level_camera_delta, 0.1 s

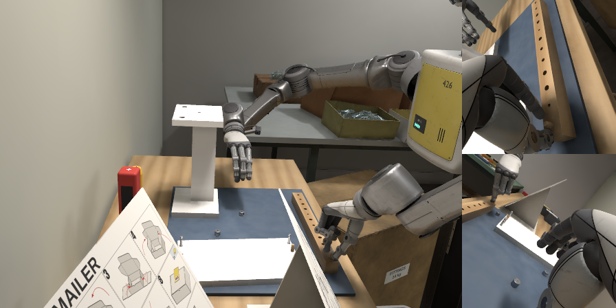R 62 496 1146, 4 88 -47, 11 -47 -87, 98, tips 9 -6 134, 25 109 135, 7 108 136, -11 109 131. L 260 529 829, -22 97 -9, 37 0 -93, 7, tips 16 -34 134, 16 -68 136, 7 -47 80, -11 -44 71. Base. Camera 590, 2 35 94, 100 -6 0

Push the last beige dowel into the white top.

R500500500500500500501t500499500m500500500r500500500 L500504500500500500501t500500500i500500500r500500500 B500500500
